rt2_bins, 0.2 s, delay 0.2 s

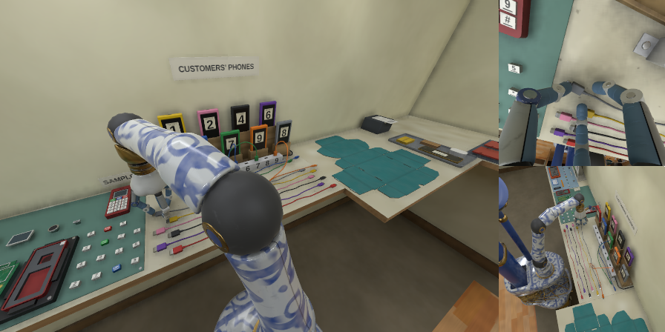R 442 203 23, 1 3 -100, -16 -99 -3, 34, tips 0 -25 146, 22 13 147, -21 12 146. Base. Head -26 35. Camera 19 112 416, 74 -36 -57, -44 -90 0

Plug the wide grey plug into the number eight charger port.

0 128 128 128 128 128 128 193 128 128 128 128 128 128 128 128 128 128 128 128 128 128
